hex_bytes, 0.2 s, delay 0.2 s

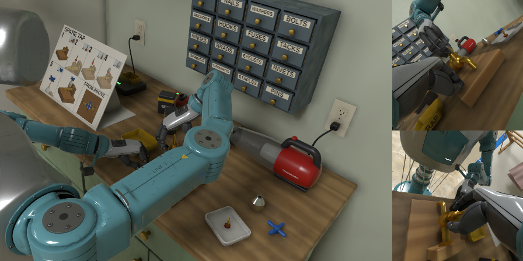R -2 578 783, 0 100 0, -99 0 -15, 32, tips 16 23 124, 24 71 125, 7 70 125. L -92 663 779, 45 88 17, -82 48 -32, 0, tips 14 -47 122, 20 -53 126, 4 -49 125. Base. Camera 713, 6 55 84, 99 -11 0

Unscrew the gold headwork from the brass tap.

7FF7FC8088087FFC539A47FE7F38008008107FF800811802800800800800800800FFF800800800800800800800800800800800800
